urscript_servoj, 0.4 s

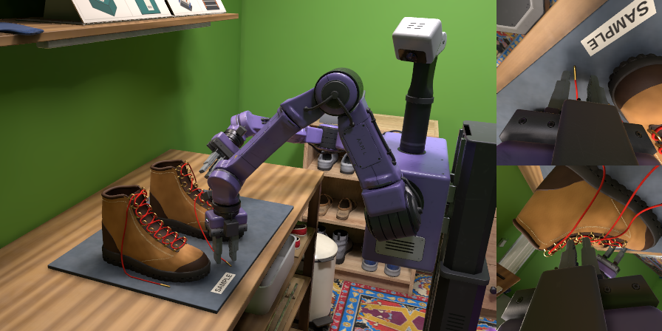R joints 82 35 108 87 -56 -57 109, 608 14 161, 25 82 -51, -66 -24 -71, 12. L joints 157 -2 -1 116 18 -47 140, 456 240 35, 1 -2 -100, 75 67 -1, 30. Torso joints 602. Base. Camera 58 1267 671, 30 -89 -34, -94 -33 4
servoj([1.4281, 0.6052, 1.8907, 1.5128, -0.9795, -0.9994, 1.9076]) # right
rq_move(222) # right
servoj([2.7348, -0.0365, -0.0148, 2.0191, 0.3070, -0.8239, 2.4465]) # left
rq_move(173) # left
set_torso([0.602])
set_base([0.000, 0.000, 0.0000])

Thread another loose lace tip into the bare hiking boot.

servoj([1.4272, 0.6054, 1.8915, 1.5125, -0.9789, -0.9990, 1.9057]) # right
servoj([2.7227, -0.0627, -0.0125, 2.0001, 0.3186, -0.8446, 2.4809]) # left
set_base([0.000, 0.000, -0.0001])
